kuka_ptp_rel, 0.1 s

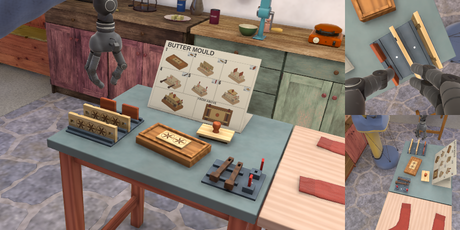R joints -31 129 30 118 -67 25 4, 637 -431 173, 0 0 -100, -77 64 0, 30, tips 0 -27 177, 15 25 178, -15 25 178. Torso joints 572. Base. Camera -415 -999 652, 85 26 -45, 32 -95 7

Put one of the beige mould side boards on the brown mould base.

PTP_REL {A1 0.02, A2 -0.57, A3 -0.70, A4 0.86, A5 0.19, A6 -1.05, A7 -6.34}
GRIP(30.0)
